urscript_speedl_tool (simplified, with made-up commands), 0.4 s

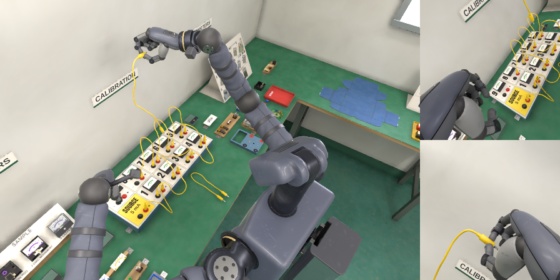R -169 502 803, -66 75 0, -73 -63 26, 0, tips 19 36 105, 19 56 107, 6 45 62, -10 43 56, -22 42 51. L -218 806 496, 18 98 9, 45 0 -89, 11, tips 17 -29 106, 17 -66 107, 6 -44 74, -10 -40 66, -21 -39 60. Base. Camera 1178, 7 73 68, 100 -9 0

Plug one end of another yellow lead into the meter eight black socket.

right: speedl(in_tool([0.000, 0.000, 0.000, 0.00, 0.00, 0.00]), a=5)
right: rq_move(255)
right: set_thumb([0.000, 0.000, 0.000])
right: set_index([0.000, 0.000, 0.000])
right: set_middle([0.000, 0.000, 0.000])
right: set_ring([0.000, 0.000, 0.000])
right: set_little([0.000, 0.000, 0.000])
left: speedl(in_tool([0.000, 0.000, 0.000, 0.00, 0.00, 0.00]), a=5)
left: rq_move(224)
left: set_thumb([0.000, 0.000, 0.000])
left: set_index([0.000, 0.000, 0.000])
left: set_middle([0.000, 0.000, 0.000])
left: set_ring([0.000, 0.000, 0.000])
left: set_little([0.000, 0.000, 0.000])
set_base([0.000, 0.000, 0.000])
